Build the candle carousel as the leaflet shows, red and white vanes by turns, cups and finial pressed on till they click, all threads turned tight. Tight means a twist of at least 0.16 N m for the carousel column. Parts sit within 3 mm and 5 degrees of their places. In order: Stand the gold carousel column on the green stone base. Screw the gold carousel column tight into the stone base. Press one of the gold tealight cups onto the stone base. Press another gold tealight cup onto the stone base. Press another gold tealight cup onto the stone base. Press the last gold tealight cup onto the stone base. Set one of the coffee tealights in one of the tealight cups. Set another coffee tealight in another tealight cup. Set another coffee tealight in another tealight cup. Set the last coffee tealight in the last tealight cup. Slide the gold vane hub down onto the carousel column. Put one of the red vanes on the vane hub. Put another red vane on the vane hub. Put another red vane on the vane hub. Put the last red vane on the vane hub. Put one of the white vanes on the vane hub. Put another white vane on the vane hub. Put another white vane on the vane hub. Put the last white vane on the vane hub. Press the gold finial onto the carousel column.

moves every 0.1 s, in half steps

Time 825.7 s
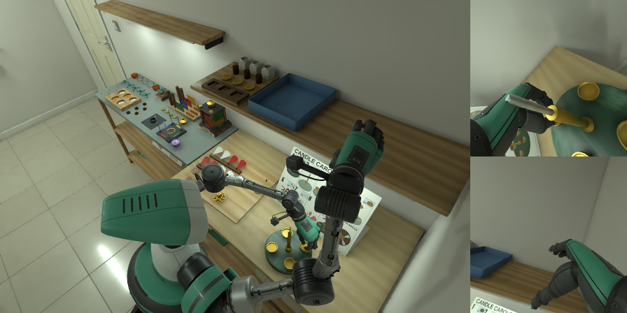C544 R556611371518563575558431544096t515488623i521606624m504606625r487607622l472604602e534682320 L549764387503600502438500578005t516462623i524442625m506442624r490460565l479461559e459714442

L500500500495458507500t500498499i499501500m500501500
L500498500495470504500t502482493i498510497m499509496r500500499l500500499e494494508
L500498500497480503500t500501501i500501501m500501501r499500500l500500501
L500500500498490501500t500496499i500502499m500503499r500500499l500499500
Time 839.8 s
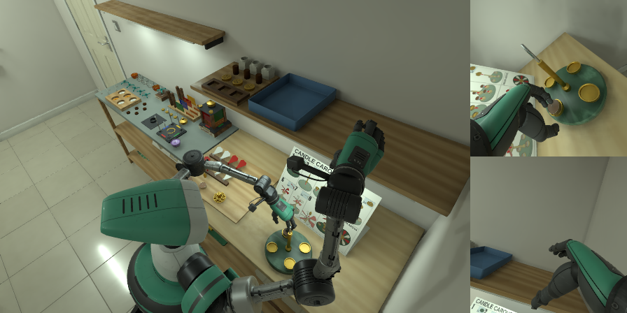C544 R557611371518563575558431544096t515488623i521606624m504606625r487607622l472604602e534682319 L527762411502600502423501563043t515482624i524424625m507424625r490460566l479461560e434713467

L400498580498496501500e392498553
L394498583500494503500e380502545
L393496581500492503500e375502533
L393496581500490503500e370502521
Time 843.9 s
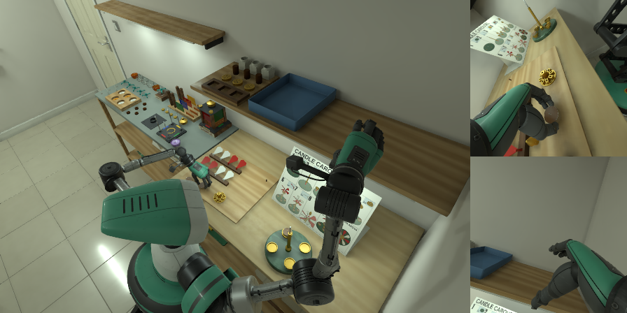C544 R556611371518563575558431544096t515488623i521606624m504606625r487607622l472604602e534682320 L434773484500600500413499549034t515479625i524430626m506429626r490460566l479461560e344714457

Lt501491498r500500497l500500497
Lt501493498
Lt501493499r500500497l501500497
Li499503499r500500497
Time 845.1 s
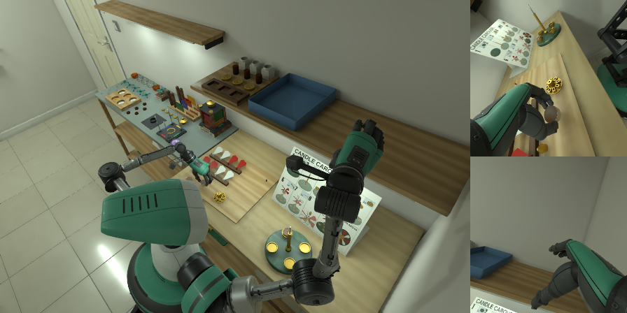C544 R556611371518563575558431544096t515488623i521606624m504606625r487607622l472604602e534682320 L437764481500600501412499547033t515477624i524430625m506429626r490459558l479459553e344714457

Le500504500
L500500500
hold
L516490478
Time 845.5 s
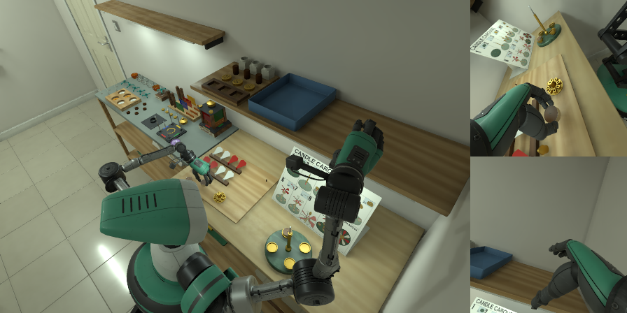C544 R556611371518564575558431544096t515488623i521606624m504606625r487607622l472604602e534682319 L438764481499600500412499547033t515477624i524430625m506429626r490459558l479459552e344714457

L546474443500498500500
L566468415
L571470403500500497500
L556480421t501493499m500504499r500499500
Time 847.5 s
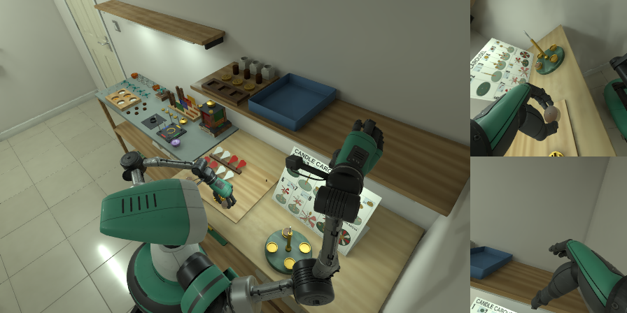C544 R556611371518563575558431544096t515488623i521606624m504606625r487607622l472604602e534682319 L467755438500600500412500547032t515477624i524430625m506429625r490457556l478459551e365713472

L521500476500498500500
L543498452e562490525
L563496423502498499500
L571494403
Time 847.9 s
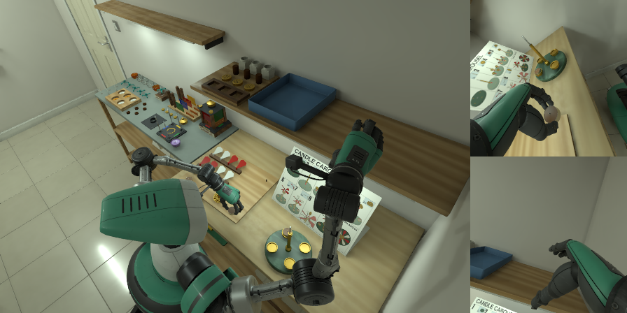C544 R556611371518564575558431544096t515488623i521606624m504606625r487607622l472604602e534682319 L476755426500600501411500545032t515477624i523430625m506429625r490457556l478459551e377712476

L572496388500502497500
L572496386500504497500e647480504
L571500384500504497500
L570504385
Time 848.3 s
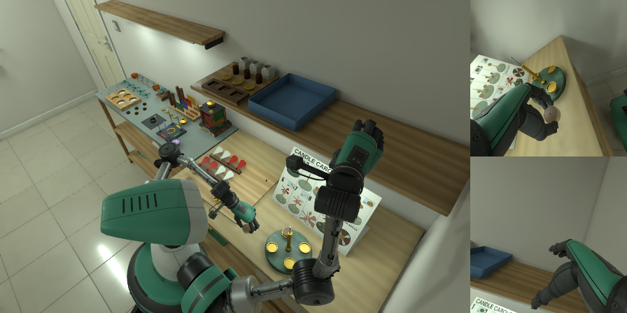C544 R556611371518564575558431544096t515488623i521606624m504606625r487607622l472604602e534682319 L492755401501600502412500548032t515477624i524430625m506429625r490457556l478459551e409708477

L572508386499496498500
L578512389499490498500e639492437
L586514398500478497500e630492423
L595514411500468497500e619494408
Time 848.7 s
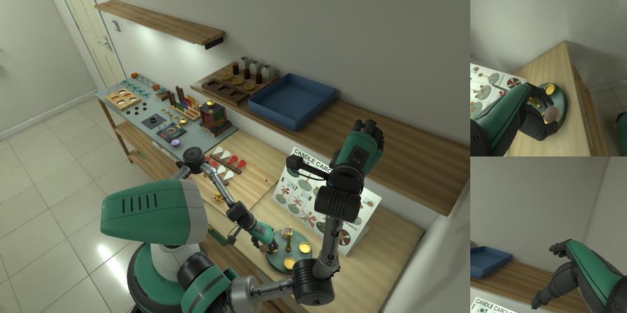C544 R556611371518564575558431544096t515488623i521606624m504606625r487607622l472604602e534682319 L509757379501600502407500537032t515477624i523430625m506429625r490457556l478459551e439707464

L602512431500466497500e598500411
L605508453500468497500e575502418
L588508479500476497500
L564508494500484497500
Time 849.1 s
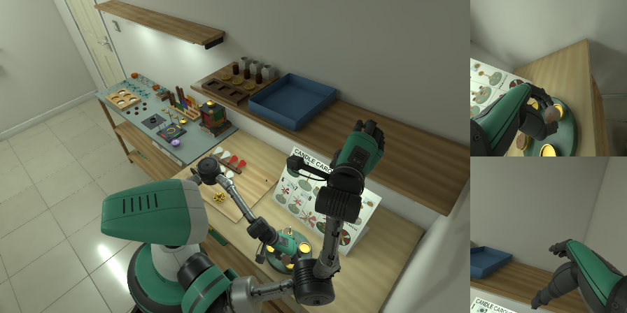C544 R557611371518563575558431544096t515488623i521606624m504606625r487607622l472604602e534682320 L529760370501600503402500519032t515477624i524430625m506429625r490457556l478459551e456707447

L534518502
L511522504e505524496
L501516504e500522503
hold
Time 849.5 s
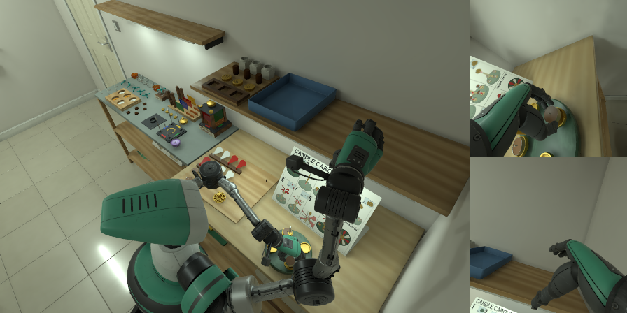C544 R556611371518564575558431544096t515488623i521606624m504606625r487607622l472604602e534682319 L531763370502600502401501516032t515477624i523430625m506429625r490457556l478459551e458711444

hold
hold
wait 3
L502506499504500507500
L502514499508500515500
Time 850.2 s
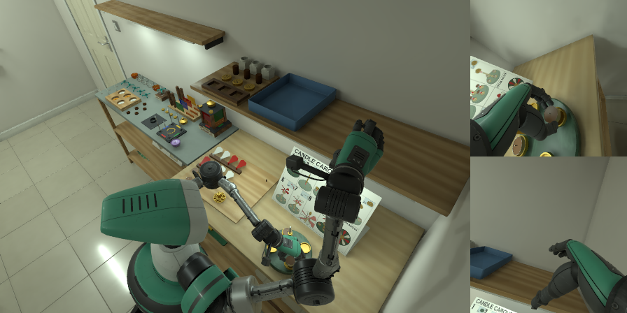C544 R556611371518564575558431544096t515488623i521606624m504606625r487607622l472604602e534682319 L531764371500600504401499516032t515477624i523430625m506429625r490457556l478459551e458711444

L502514499t500490498i500505499m501505498
L502508499
L500506500
L498506501
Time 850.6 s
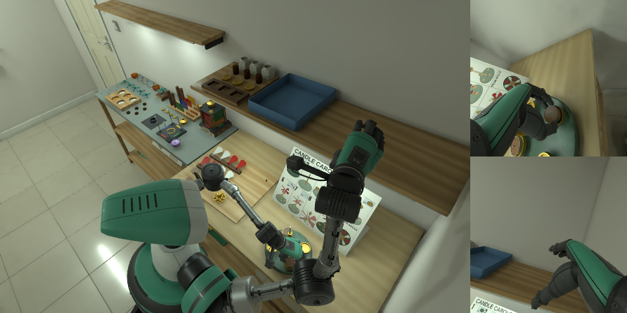C544 R557611371518563575558431544096t515488623i521606624m504606625r487607622l472604602e534682319 L532766370495600506402494516032t514477624i524431625m507429625r490457556l478459551e459711442

hold
L500502500501498502500
L500502500
L500502500500500500500
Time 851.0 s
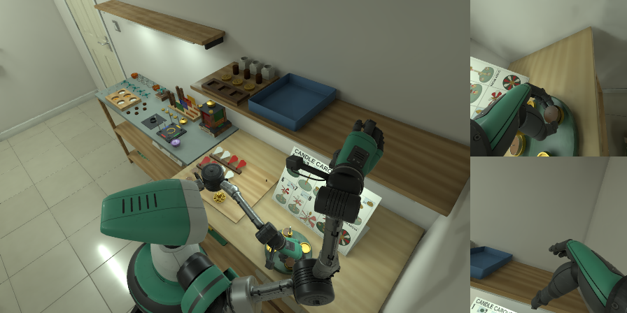C544 R556611371518563575558431544096t515488623i521606624m504606625r487607622l472604602e534682319 L531767370495600506401494516032t514477624i524431625m507430625r490457556l478459551e460712441

hold
Lt501492499i499504499m500504499
Lt500497500i500501500m500501500
L500502500t500501500i500499500m500499500
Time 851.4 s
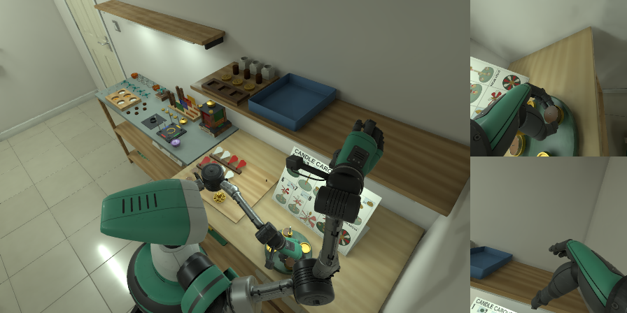C544 R556611371518563575558431544096t515488623i521606624m504606625r487607622l472604602e534682319 L531767371495600506401494516033t514477624i524431625m507429625r490457556l478459551e459712441

Lt500501500i500498500m500499500
Lt500502500i500498500m500498500e500512500
Lt500502500i500497500m500498500
L500492500m500498500
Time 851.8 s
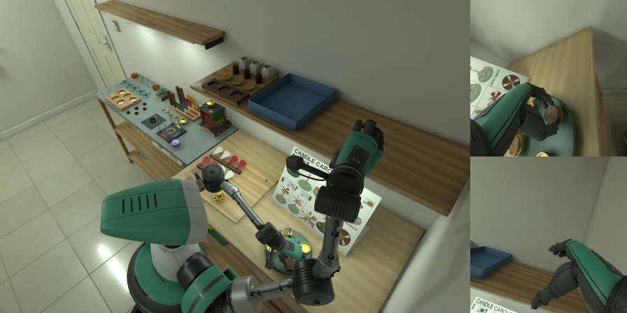C544 R556611371518563575558431544096t515488623i521606624m504606625r487607622l472604602e534682319 L531767370495600506401494516037t514480624i524428625m507427625r490457556l478459551e459713441

L500476500i500497500r500501502l500501501
L500464500t501501500r500502506l501502505
L497474500r500501505l500501504
Lm500499500r500501503
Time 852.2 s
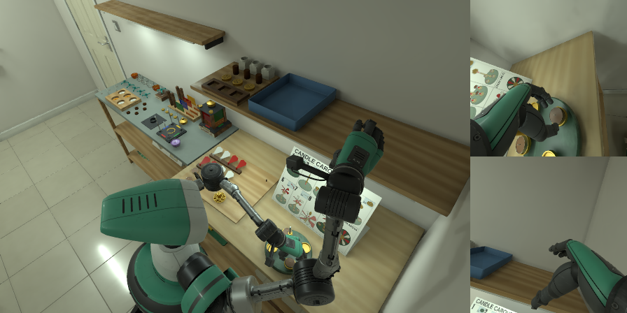C544 R556611371518563575558431544096t515488623i521606624m504606625r487607622l472604602e534682319 L531762371495600506401494516040t515481624i524425625m507426625r490459561l478460555e459711442

Lr500500502l500500502
Li499500500r500500502
L498498501500502500500t500502500i499498500m499498500r500500502
L485496510502514499500r500500502l500500502
L472494519502530499500i500499500m500499500r500500502
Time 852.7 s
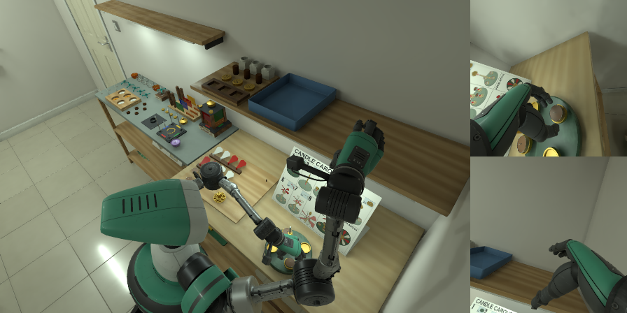C544 R557611371518563575558431544096t515488623i521606624m504606625r487607622l472604602e534682319 L529761372496600507403495523044t515482624i523424625m506423625r490459564l478460558e458711443

L466490519502546499500
L467486508502558499500r500501501l501500501
L472484498502562499500r500501501
L475482493502564499500
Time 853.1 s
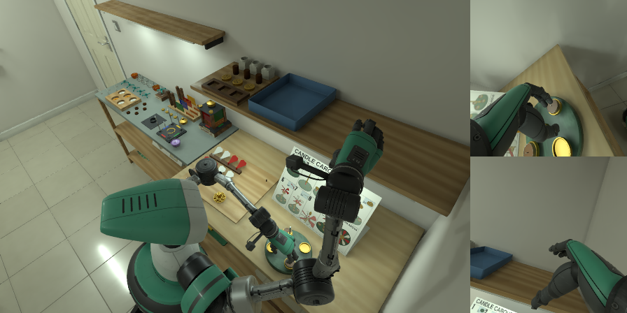C544 R556611371518563575558431544096t515488623i521606624m504606625r487607622l472604602e534682319 L523758373501600509421495561044t515483624i524424625m507423625r490460566l479460559e453713451

L475478490502564499500e491506511
L474474488500564497500e497506505
L472470487500564497500e500510500
L469470490500564497500e503512497
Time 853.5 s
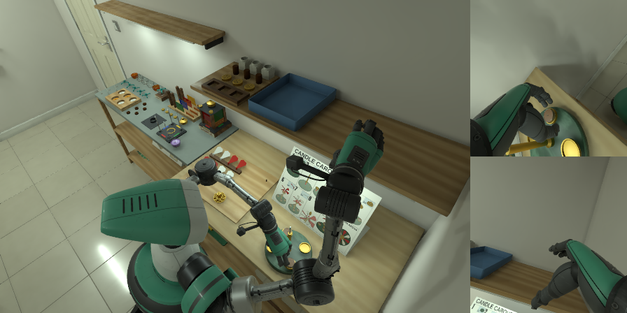C544 R556611371518564575558431544096t515488623i521606624m504606625r487607622l472604602e534682320 L517753371507599508457496590044t515483624i524424625m507423625r490460566l479460559e451715453

L466464495500558497500
L459462504499546498500
L443456529500524497500
L427456553500504497500
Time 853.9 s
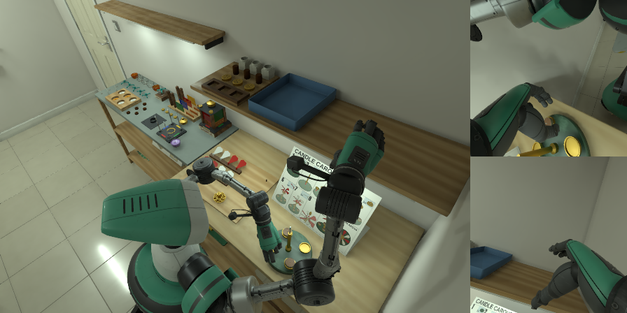C544 R557611371518563575558431544096t515488623i521606624m504606625r487607622l472604602e534682320 L507744374511599505483497598044t515483624i524424625m507423625r490460566l479460559e449716456

L420464579500482497500e413488574
L422474596500464500500e390486578
L425484603500454500500e376490572
L428492606500452500500e366496559
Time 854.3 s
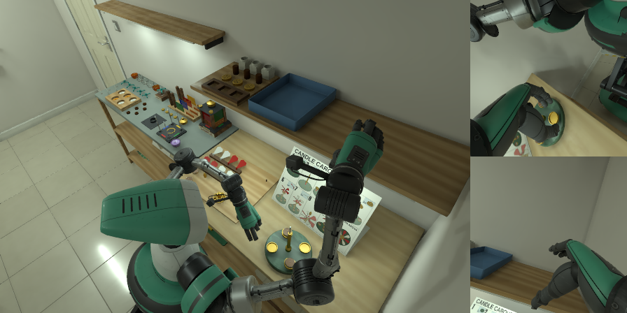C544 R556611371518563575558431544096t515488623i521606624m504606625r487607622l472604602e534682319 L491739394512599507458499591044t515483624i524424625m507423625r490460566l479460559e427714471

L429498607500454500500e358500545
L431500609500454500500
L431504609501456502500
L434508609503460500500
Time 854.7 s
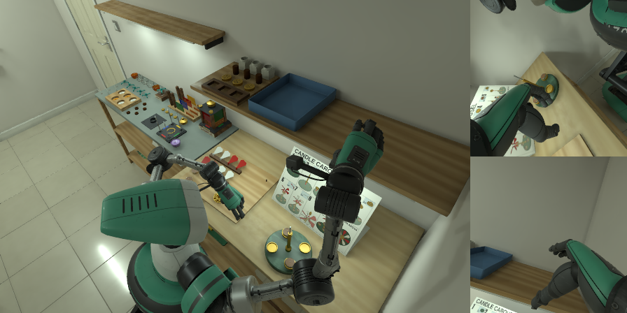C544 R556611371518563575558431544096t515488623i521606624m504606625r487607622l472604602e534682319 L476740417510599510432499573044t515483624i524424625m507423625r490460566l479460559e396715478

L434510609503462500500
L432512610501464502500
L432514610501466502500
L434516609502468499500
